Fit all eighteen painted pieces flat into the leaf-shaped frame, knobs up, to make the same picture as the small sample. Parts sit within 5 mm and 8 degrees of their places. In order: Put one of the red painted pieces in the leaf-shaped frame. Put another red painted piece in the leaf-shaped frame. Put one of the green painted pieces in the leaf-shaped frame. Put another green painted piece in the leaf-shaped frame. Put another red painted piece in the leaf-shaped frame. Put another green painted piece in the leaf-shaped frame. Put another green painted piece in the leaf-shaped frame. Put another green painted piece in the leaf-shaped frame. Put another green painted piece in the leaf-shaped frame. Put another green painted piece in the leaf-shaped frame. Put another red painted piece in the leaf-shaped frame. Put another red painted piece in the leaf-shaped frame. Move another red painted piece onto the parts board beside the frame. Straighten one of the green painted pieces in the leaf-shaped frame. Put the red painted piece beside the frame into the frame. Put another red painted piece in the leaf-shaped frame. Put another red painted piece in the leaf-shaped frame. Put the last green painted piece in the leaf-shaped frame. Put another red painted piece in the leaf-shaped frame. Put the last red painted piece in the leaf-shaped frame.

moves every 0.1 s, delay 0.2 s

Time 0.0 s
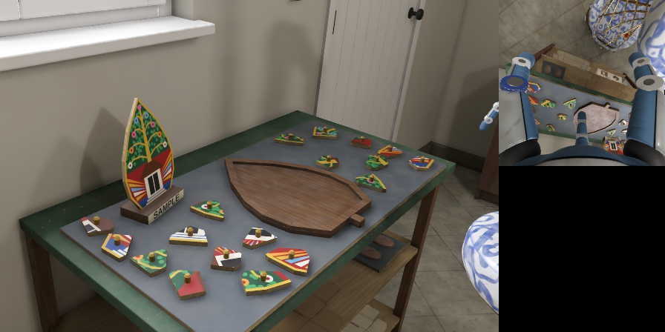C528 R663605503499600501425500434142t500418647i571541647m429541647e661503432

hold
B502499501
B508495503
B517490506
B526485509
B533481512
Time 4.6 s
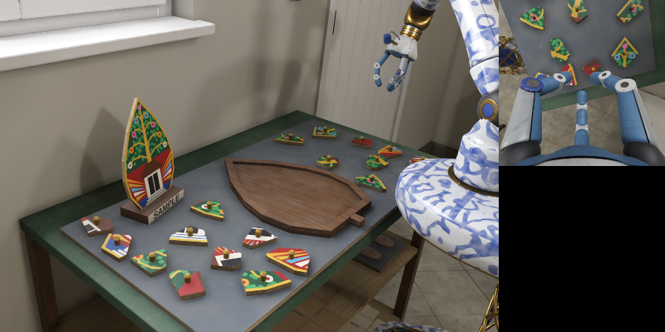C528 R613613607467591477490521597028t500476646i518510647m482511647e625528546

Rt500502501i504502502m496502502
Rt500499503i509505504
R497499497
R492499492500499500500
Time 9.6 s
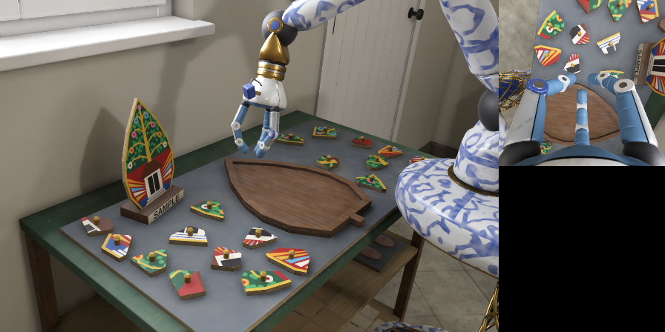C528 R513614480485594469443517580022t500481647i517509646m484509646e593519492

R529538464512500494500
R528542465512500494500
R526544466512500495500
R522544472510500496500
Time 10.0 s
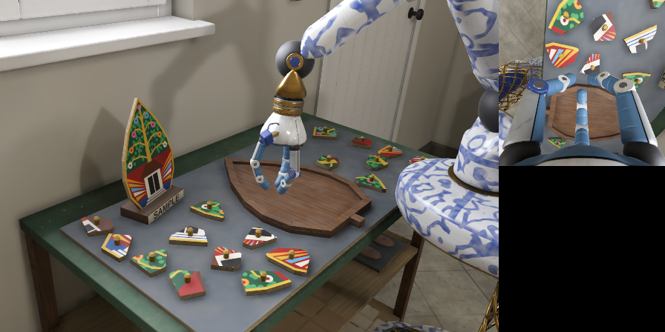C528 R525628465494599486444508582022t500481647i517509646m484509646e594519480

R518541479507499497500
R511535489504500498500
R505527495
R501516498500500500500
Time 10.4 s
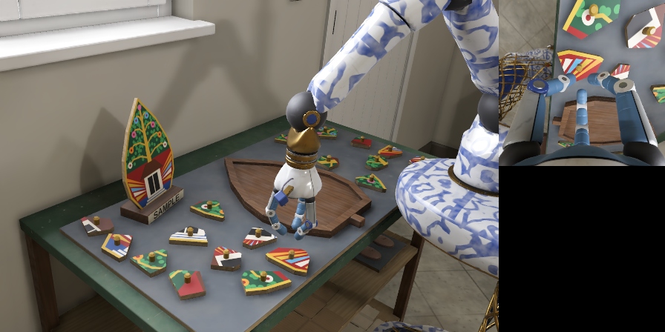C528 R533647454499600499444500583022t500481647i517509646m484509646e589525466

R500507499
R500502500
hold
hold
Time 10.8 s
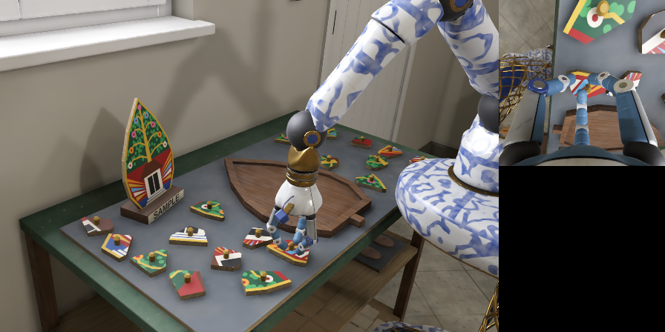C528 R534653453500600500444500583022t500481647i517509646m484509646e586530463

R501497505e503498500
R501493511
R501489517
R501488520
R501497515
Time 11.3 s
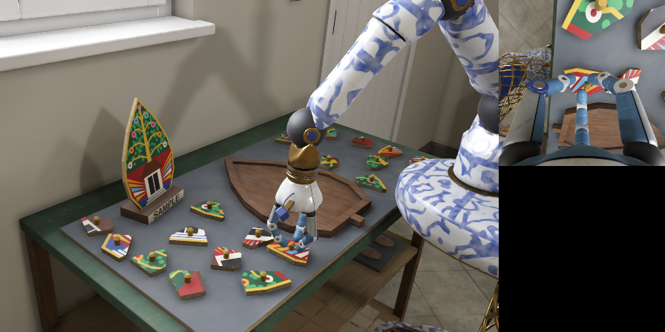C528 R534652455500600500444500583022t500481647i517509646m484509646e586529464

R500508506
R499510501
R500507500
R501504500
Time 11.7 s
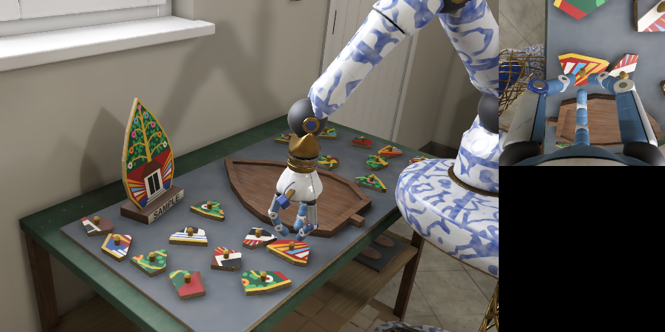C528 R534651461500600500444500583022t500481647i517509646m484509646e587527467

hold
hold
hold
R500502500
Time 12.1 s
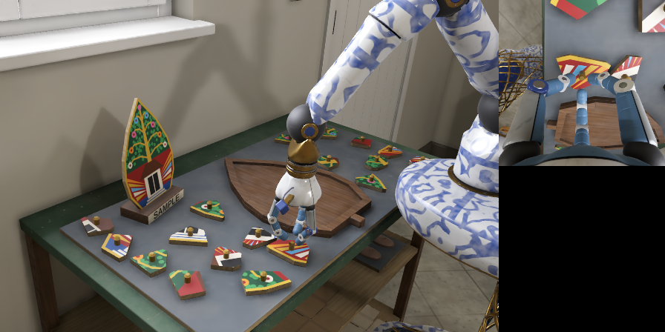C528 R534653461500600500444500583022t500481647i517509646m484509646e586529467

R500505500
R500511500
R500515500t500503500i498499500m502499500
R500514500t500506500i496498500m504498500
R500508500
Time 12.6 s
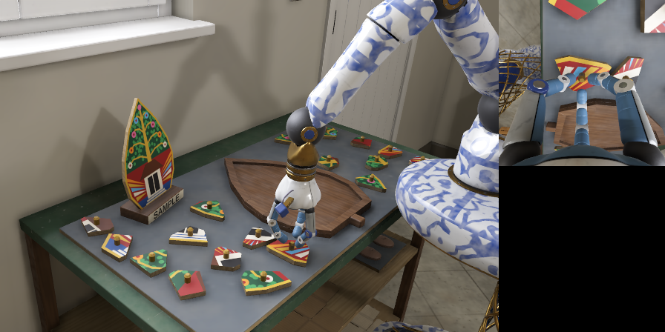C528 R534656461500600500444500583022t500481647i517509646m484509646e584530467

Rt500505500i496498500m504498500
R500504501t500505500i496498500m504498500
Rt500505500i496498500m504498500
Rt500499500i501500500m504498500
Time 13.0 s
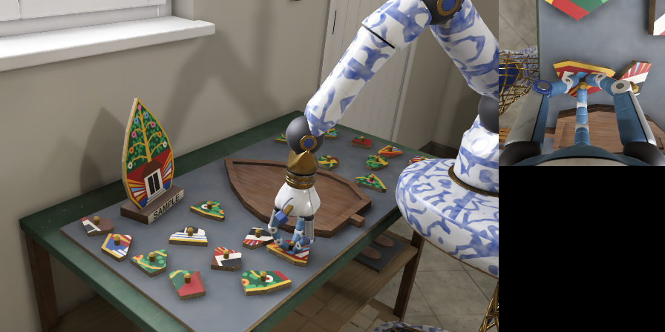C528 R534659461500600500444500583013t500486647i513508646m487507646e582532467

Rt500499500m504497500
R500503501t500504498i496497498m503498498
R500500501t500508497i491495496m506497496
R500495500t500511495i487493494m509495494
R500485501
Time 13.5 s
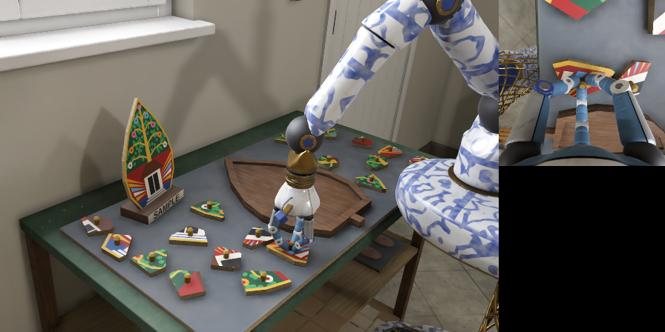C528 R534659461500600500444500583009t500487647i513507646m491505647e582532467

R500478500
R500480500t500509496
R500488500
R500495500
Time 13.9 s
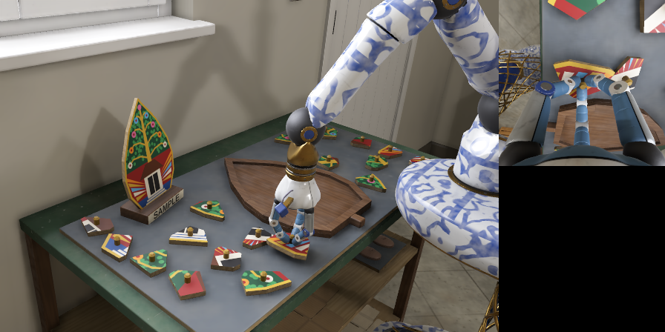C528 R534653461500600500444500583007t500489646i511507647m491505646e585529467

R500498500
hold
hold
R500496506500499500500
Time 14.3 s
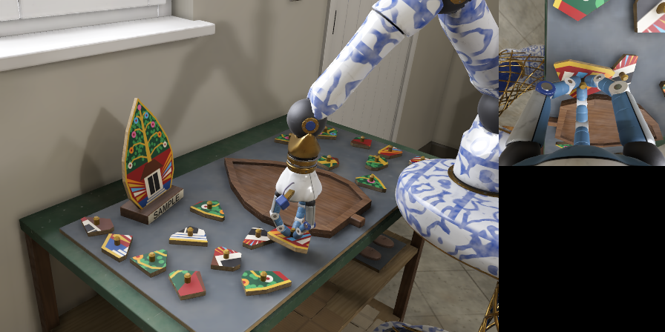C528 R534650461500600500444500583007t500489647i511507647m491505646e587527467

R500492514
R500488531500498500500
R500487547500496500500
R501491558500495499500i490492494
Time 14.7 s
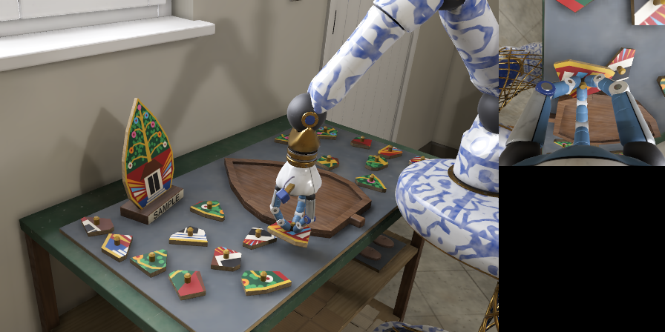C528 R534648465500600500443500582007t500489647i511507647m491505646e588526469

R501498559500495499500
R501508546
R501514530500498500500
R500514514
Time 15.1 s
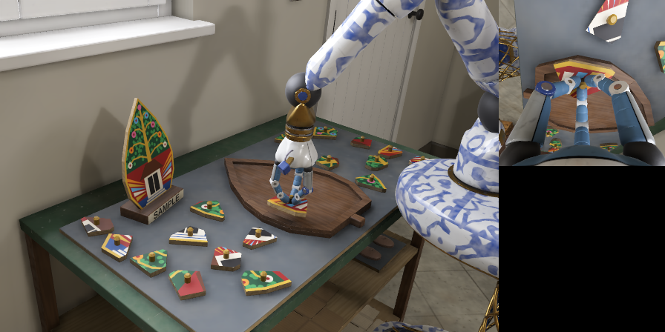C528 R535646490500600500438500578007t500489647i511507647m491505646e588523482

R501511505
R500506500
hold
hold
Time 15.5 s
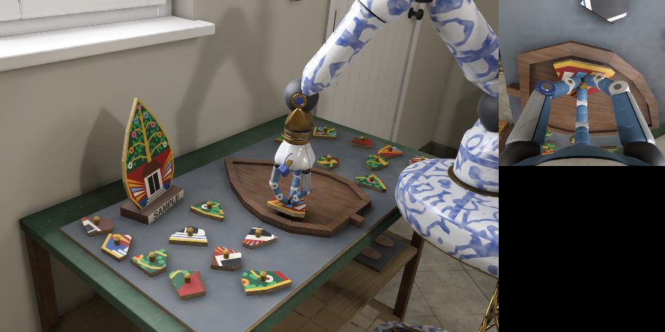C528 R535651495500600500437500577007t500489647i511507647m491505646e585526486

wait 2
R500501501500501500500
R500505501
R501508500
R501508499
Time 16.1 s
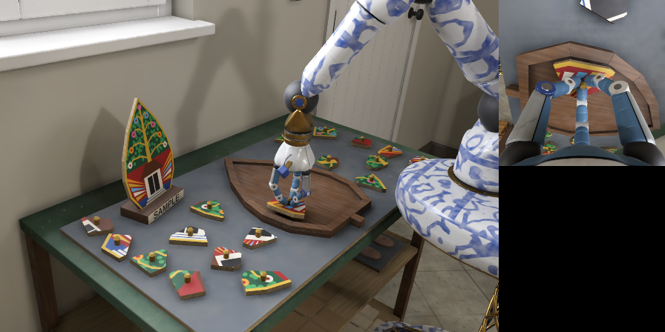C528 R535652495500600500437500578007t500489647i511507647m491505646e584526486

R500507500
R499505499
R499503499
R500501499
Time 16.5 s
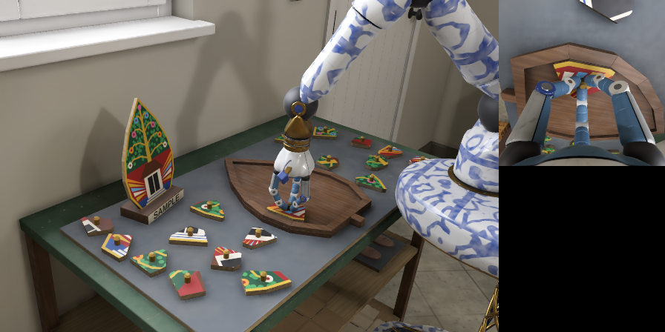C528 R535655495500600500437500578007t500489647i511507647m491505646e582528486

hold
hold
Rt500504498i495496497m505498497
Rt500499500i499500500m501500500
Ri501500500m499500500
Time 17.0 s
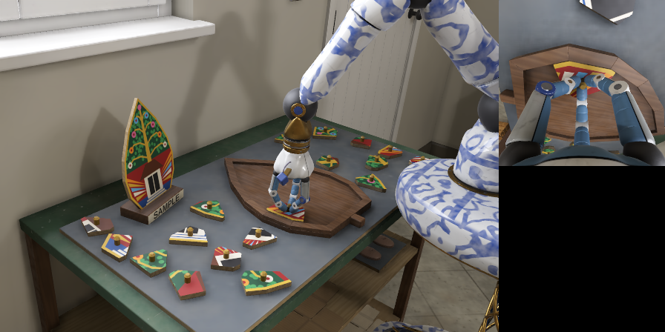C528 R535656495500600500437500578007t500489647i511507647m491505646e582528486

Rt500498500i502501500m499501500
Rt500498500i502501500m498501500
Rt500497500i503501500m498501500
Rt500497500i503502500m498501500
Ri503502500
Ri502501500
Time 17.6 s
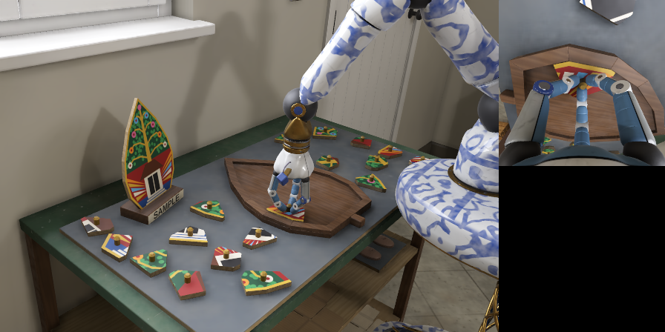C528 R535656495500600500437500578013t500486647i513508647m488507647e582528486

Ri501500500
R500497500t500494500i504502500m495503500
R500492500
R500485500i503501500m495503500
R499477500i501500500
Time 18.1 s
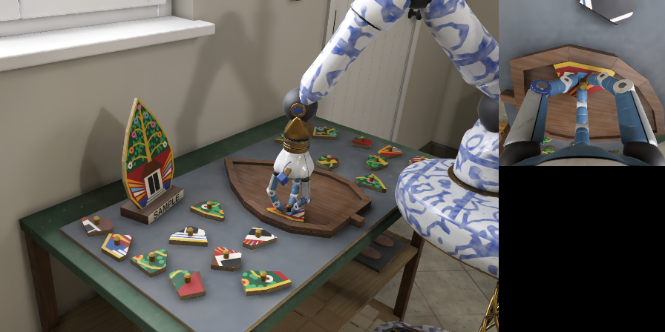C528 R535655495500600500437500578018t500483647i516510646m486508647e582528486

R493478497
R485487493
R471495487t500501500i499499500m502499500
R458499480t500505499i494497498m506496498
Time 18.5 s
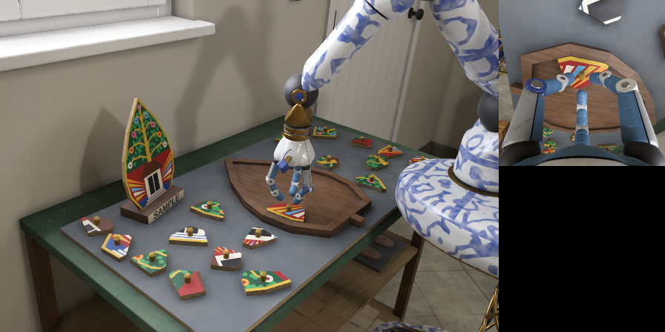C528 R534647494500600500437500578027t500479647i519511646m482511647e586524486

R449501475t500501500i499500500m501499500
R445501474t500504498i495497498m505497498
R444501473t500499501i501500501m498501501
R444501473
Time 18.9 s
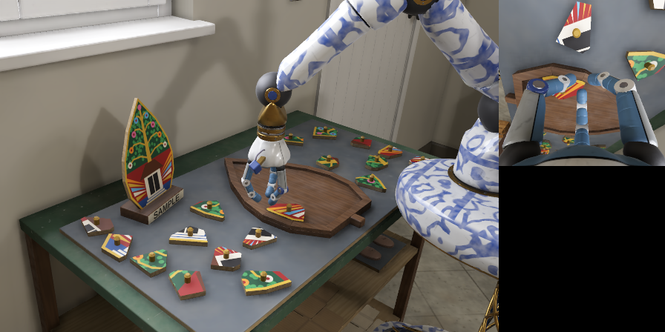C528 R517646487501600500437501578020t500482646i516509646m485509646e579532482

R445502474t500498501
R449502476
R458505481
R471511487
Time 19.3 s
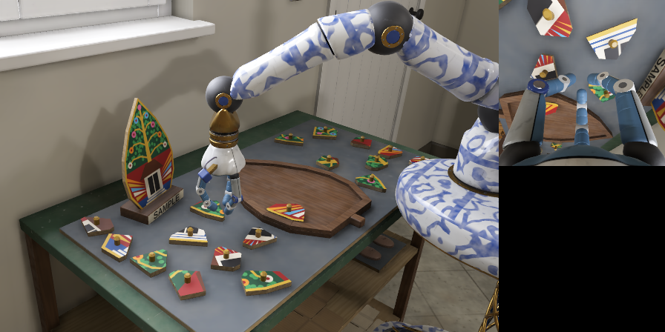C528 R493646475501600500437501578022t500481647i516509646m484509646e566552477

R483513493
R493510497
R498506499
R499503500
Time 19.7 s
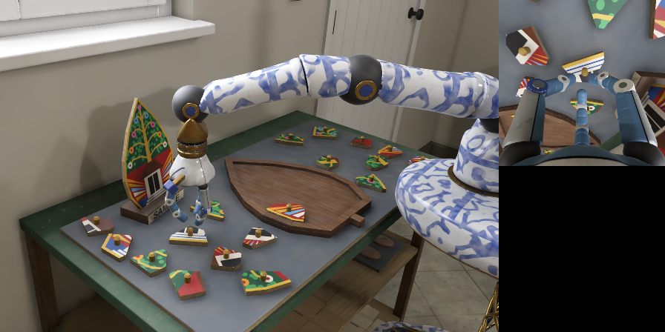C528 R480649469501600500437500578022t500480647i517509646m483509647e559575477

hold
hold
hold
R500502500
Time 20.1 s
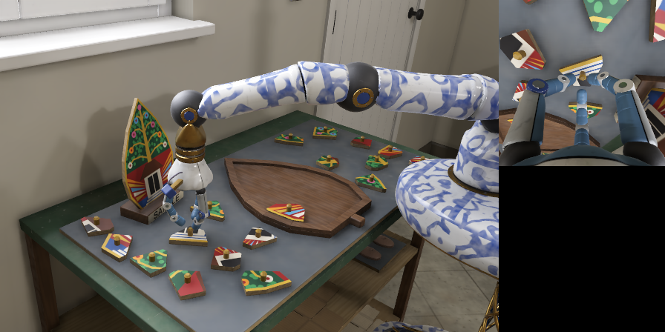C528 R479651469500600500437500578022t500480647i517509646m483509647e559577477

R500506501
R500512501
R500516500t500503500i498499500m502499500
R500513500t500505500i496498500m504498500
R500508500t500505500
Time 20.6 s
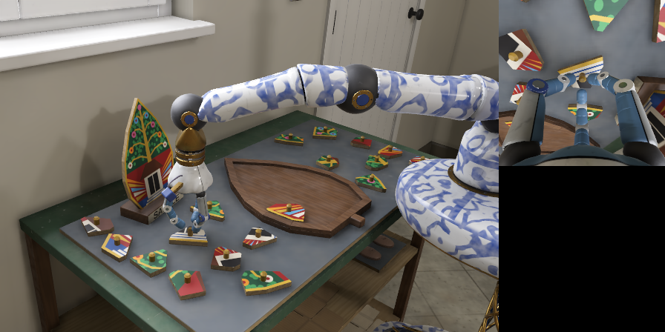C528 R479654469500600500437500578022t500480647i517509646m483509647e559579477

R500503500t500505500i496498500m505498500
Rt500505500i496498500m505497500
Rt500505500i496498500
Rt500503500i498499500m505497500
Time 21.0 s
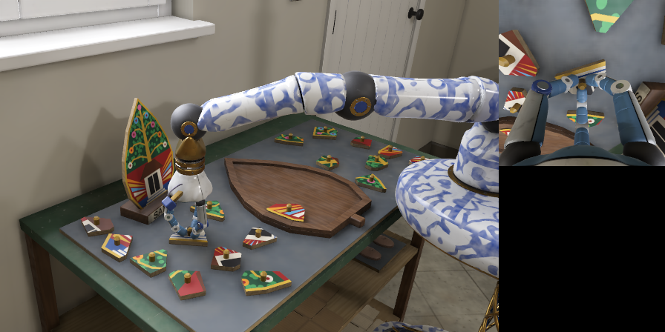C528 R479658469500600500437500578013t500486647i513507646m487508647e558582477

Rt500503498i496498498m504498498
Rt500506496i492495495m508495495
R500498500t500509495i488493493m511493493
R500492500
R500483500m510494494
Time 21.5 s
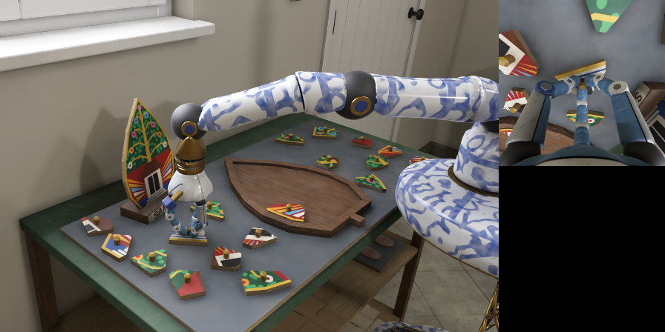C528 R479658469500600500437500578008t500488647i511506647m490506647e558581477

R500477500i490494494
R500481500
R500488500
R500495500
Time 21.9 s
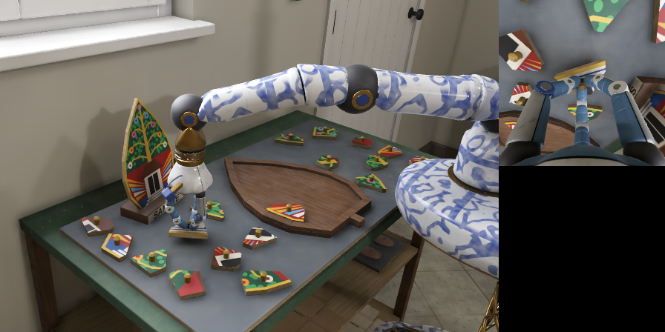C528 R479652469500600500437500578007t500489646i511506646m490506647e559577477

hold
hold
R504497502500499500500
R510494505500497500500
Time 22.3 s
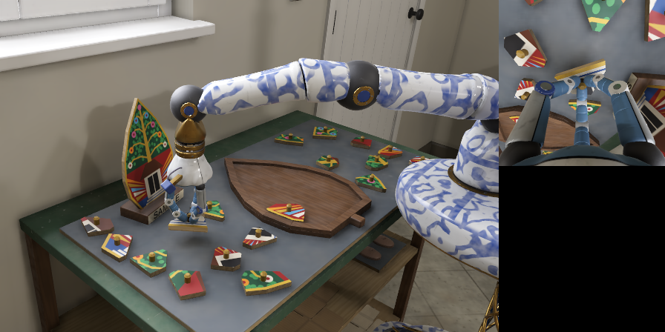C528 R479649469500600500437500578007t500489646i511506646m490506646e559576477

R523489510500493500500
R537487515500490500500
R548489520500486500500
R555495523500484499500
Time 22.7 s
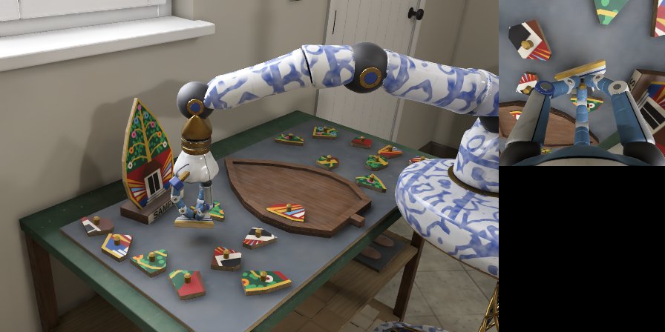C528 R484647472500600500433500574007t500489646i511506646m490506646e562564477

R558498524500483499500e529451509
R558499524500483499500e529459511
R558499524501483499500
R558499525501483498500
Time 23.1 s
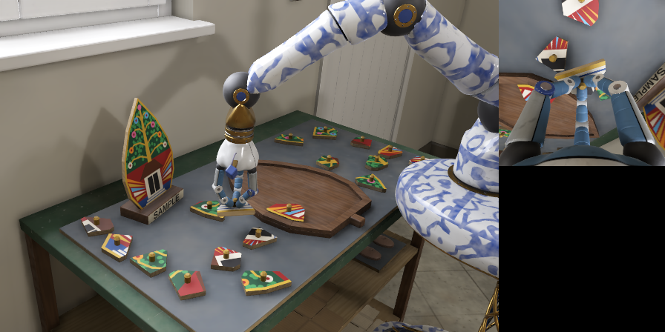C528 R506644480499600500418499558007t500489646i511506646m490506646e574538480

R558499525500483498500
R557500525500484498500
R558500525500484499500
R557500524500483499500
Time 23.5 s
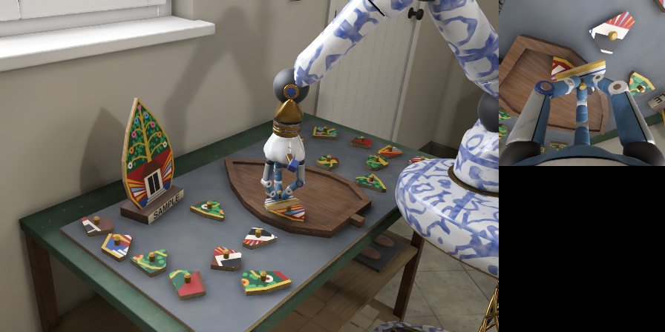C528 R531644490499600500406499535007t500489646i511506646m490506646e587523487

R555500523500484498500
R550502522500485498500
R538510516500489499500
R524518510500494499500
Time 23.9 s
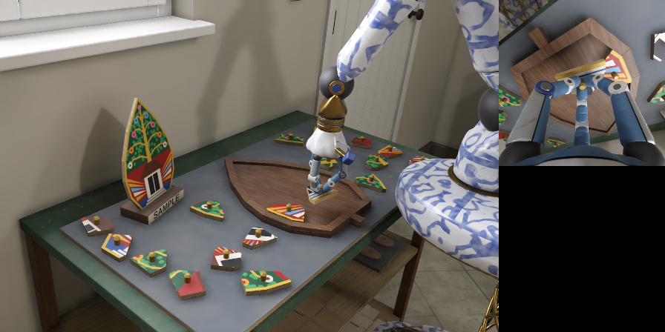C528 R555644500499600500401499512007t500489646i511506646m490506646e600514494

R511517505500497498500
R503512502
R500506500
R500502500
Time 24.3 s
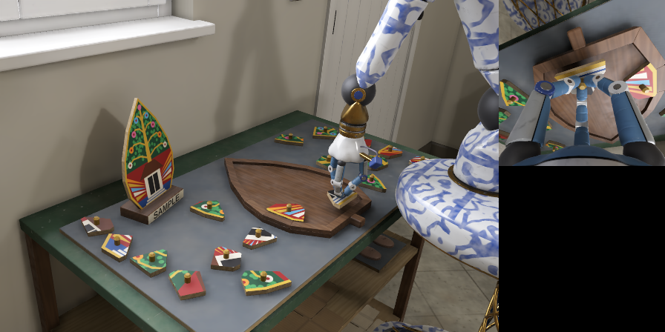C528 R567650505500600500400500500007t500489646i511506646m490505646e601514498

hold
hold
R500500500
R500502500
R500505500
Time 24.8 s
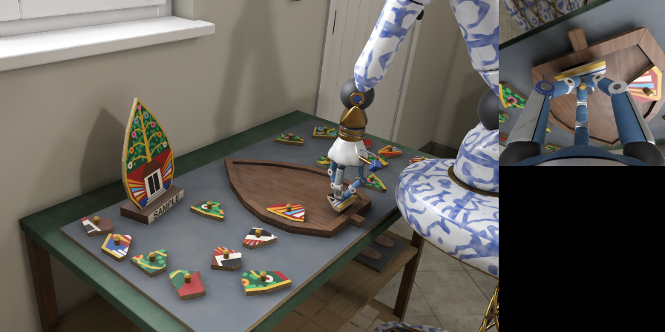C528 R567652505500600500400500500007t500489646i511506646m490505646e599515498

R500507500
R501508500
R501508500500500501500
R501505500
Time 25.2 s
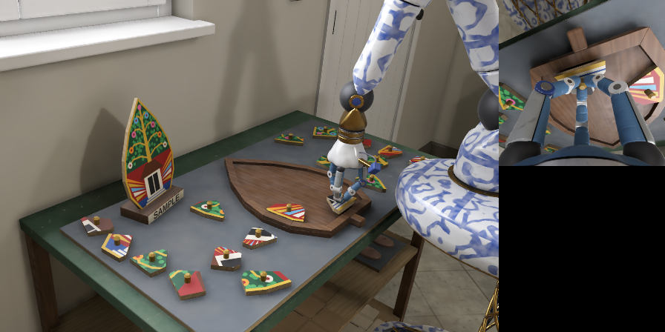C528 R567654505501600500400501500007t500489646i511506646m490505646e597517499

R501503499
hold
hold
hold
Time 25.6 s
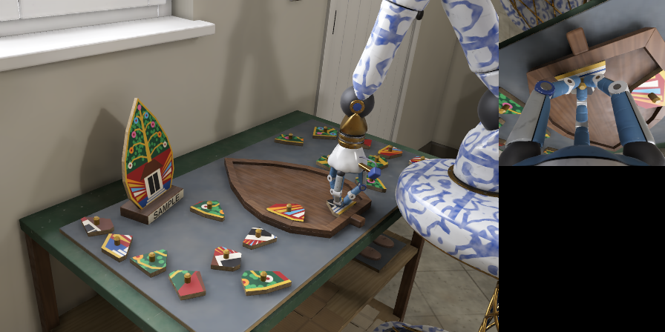C528 R567656505500600500400500500007t500489646i511506646m490505646e595518499

Rt500504498i495497497m506497497
R500499500t500499500i499500500m501500500
Ri501500500m499500500
Rt500498500i501501500m498501500
Rt500498500i502501500
Rt500497500i502501500m498501500
Rm498501500
Rm498501500
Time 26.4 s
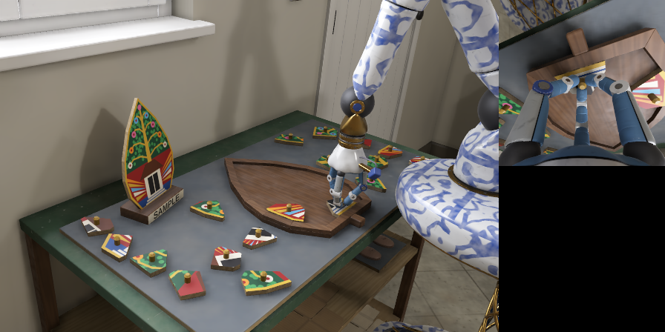C528 R567656505500600500400500500013t500485647i513507647m488507647e595518499

Rt500499500m498501500
hold
R500497500t500495500i504503500m496503500
R500492500t500495500m496503500
R501485500i504502500
R500477501i502501500m498501500
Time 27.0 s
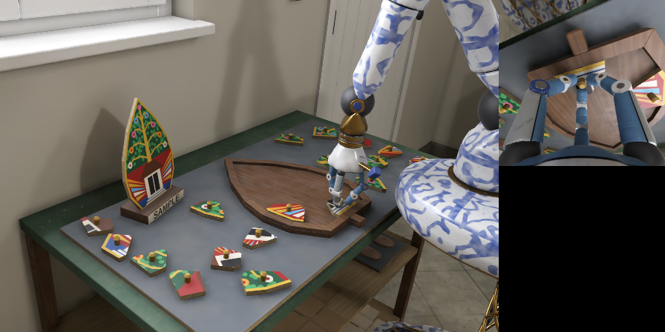C528 R567655505500600500400500500020t500481647i516509647m484509647e596518499

R504477506500502500500
R510487515500505500500
R518495527500508499500t500502499i497498499m503498499
R527499539500512499500t500506498i493496497m507496497
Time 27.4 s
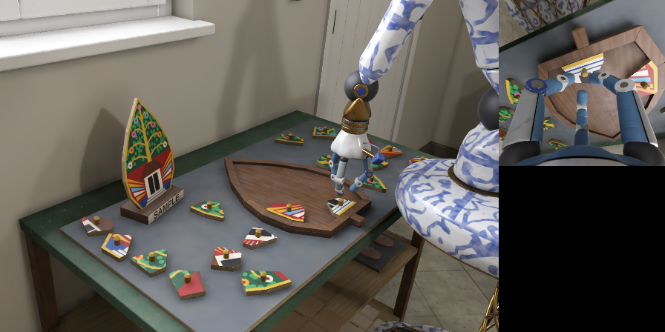C528 R569647506499600500400499502026t500479647i518511647m482511647e604513498

R533500547500515500500t500502499i498499499m502499499
R535500550500516500500t500504499i495497498m504497498
R535500549501515499500t500498502i503502502m497502502
R534501548501515499500t500498501
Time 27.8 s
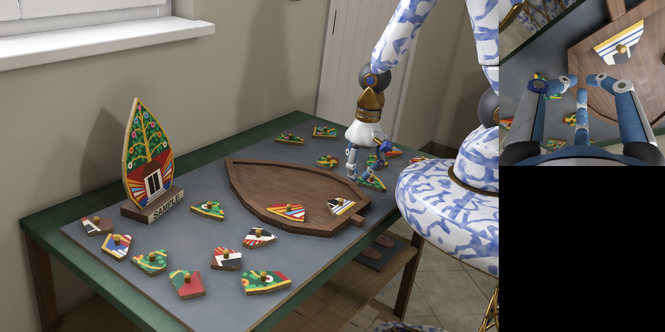C528 R581646524499600499402499521017t500482645i514508645m486508645e610511505

R528505540501513500500
R519512526500508500500t500499500
R510515514500504499500
R503512506501502499500
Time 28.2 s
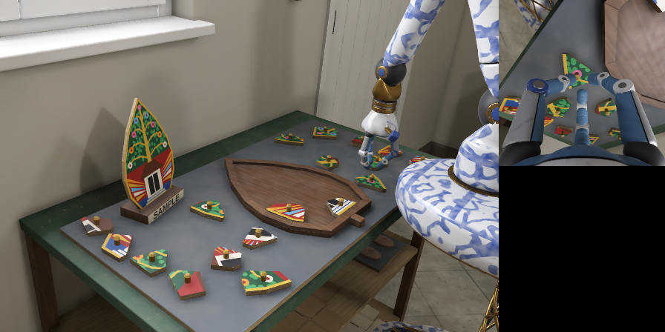C528 R594648542499600500408499540022t500481646i516510647m484510647e616512514

R500507501
hold
hold
hold
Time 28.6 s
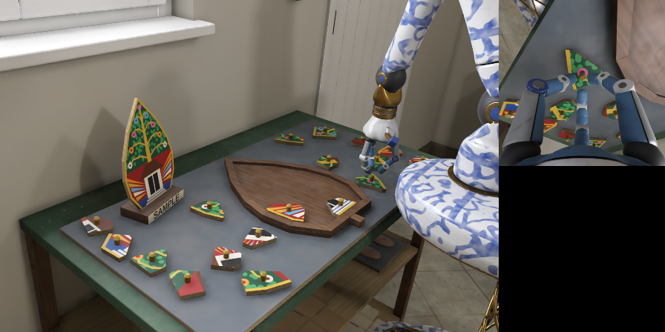C528 R596652544500600500409500542023t500481646i517510647m483510647e614515520

R500502500
R500506500
R499512500
R499516500t500502500i497498500m503498500
R500513500t500505500i495497500m505497500
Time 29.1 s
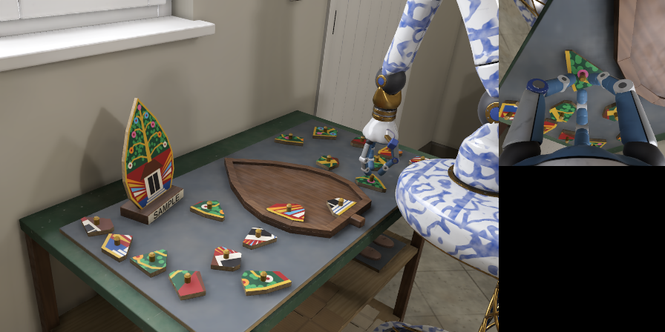C528 R596654544500600500409500542023t500481646i517510647m483510647e613515521

R501508499
Rt500505500i495497499m505497499
R500501500t500505500i495497499m505497499
Rt500505500i495497500m505497500
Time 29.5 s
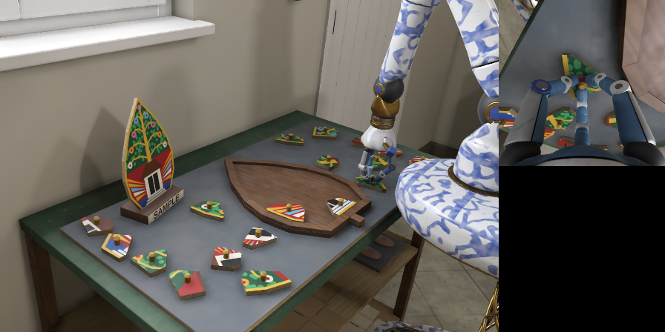C528 R596659544500600500409500542013t500485646i512507647m488507647e609519525

Rt500501499i498499499m502499499
Rt500504497i494497496m506497496
Rt500507495i490495493m510495493
R500497500t500509495i489494493m511494493
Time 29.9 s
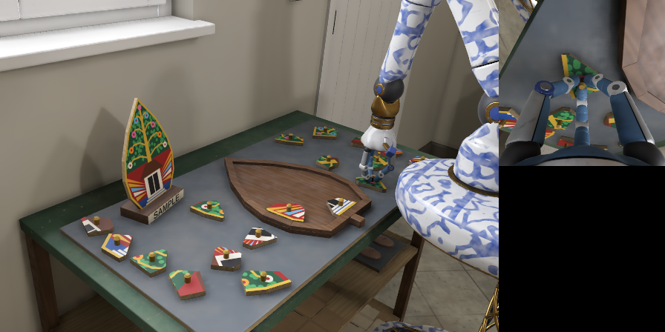C528 R596659544500600500409500542009t500487647i511506647m489506647e609519525

R500491500t500508496m510494494
R500483500
R500478500i490495495
R500481500
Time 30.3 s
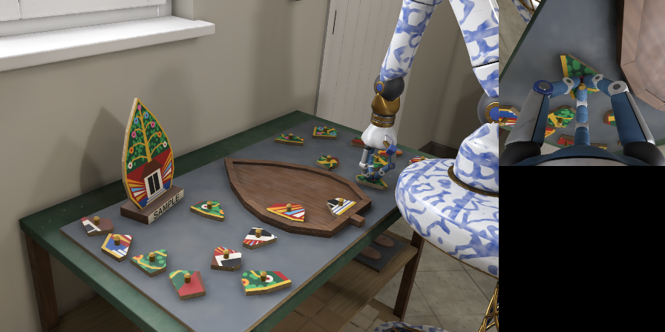C528 R596657544500600500409500542007t500488646i510505646m490506646e610518524

R500488500
R500495501
hold
hold
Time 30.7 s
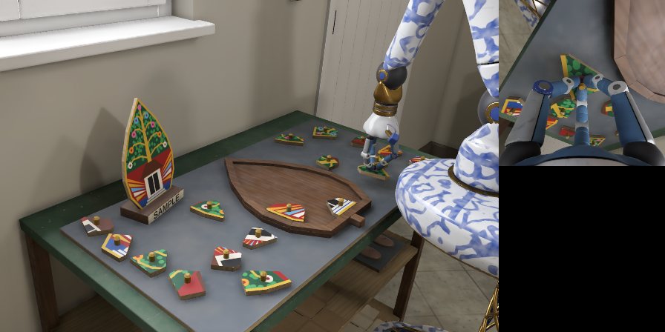C528 R596650544500600500409500542007t500488646i510506646m490506646e615513518

hold
R496497500500498500500
R489494501500494500500
R474491502500486500500
R458489504500479500500
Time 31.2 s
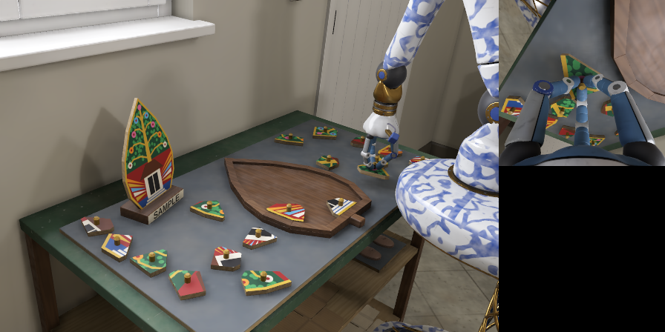C528 R595650544500600500409500542007t500488646i510506646m490506646e615513518

R447492504499473500500e480508500
R441497504499469500500
R438500505500468501500
R438500505500468501500
